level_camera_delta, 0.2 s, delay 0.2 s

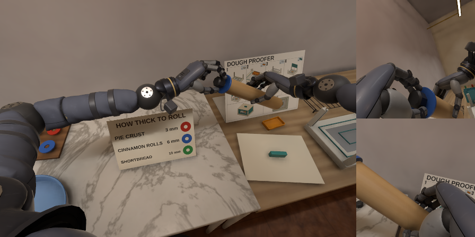R 263 420 466, -51 85 16, -11 -25 96, 41, tips 15 18 124, 21 74 125, 4 74 125, -12 75 122, -27 72 109. L 125 339 430, 85 48 19, -36 81 -45, 29, tips 15 -24 125, 24 -67 125, 7 -70 125, -10 -42 57, -22 -41 52. Base. Camera 660, 0 77 64, 100 0 0

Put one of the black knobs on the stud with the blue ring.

R501499499500500500485t501543484i499478494m501487497r500494498l501498500 L498500502425457483513t500506500i500492500m500494500r500501504l501502505 B500500500
